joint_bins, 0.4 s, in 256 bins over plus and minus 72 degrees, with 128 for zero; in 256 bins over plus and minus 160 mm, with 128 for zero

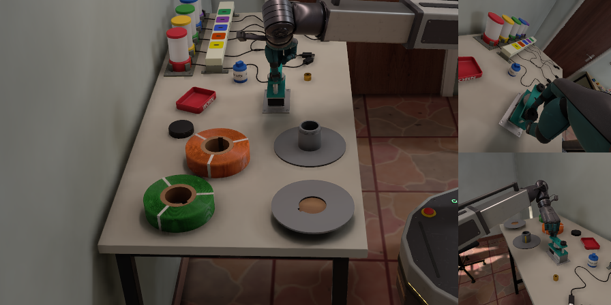R joints -14 102 196 -37 -111 100, 696 52 110, 1 0 -100, -11 -99 0, 7, tips 13 28 121, 16 63 122, 7 35 84, -8 31 76, -18 31 68. Torso joints 489. Base. Camera 756 1606 954, 4 -82 -57, -100 0 -6

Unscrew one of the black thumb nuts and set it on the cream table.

130 130 74 133 166 73 0 128 133 126 129 123 127 128 126 124 128 127 124 129 127 124 128 128 128 128
